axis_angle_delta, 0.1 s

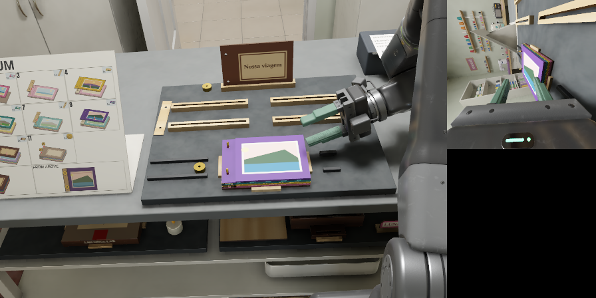R 483 79 974, -16 95 -25, 5 -24 -97, 52. Base. Camera -198 222 1586, 72 4 -69, -2 -100 -8

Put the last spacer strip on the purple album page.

position: 1.0 2.2 0.9; rotation: -0.26 -0.66 0.71 13.4; gripper: 4.0
base: 0.0 0.0 0.0
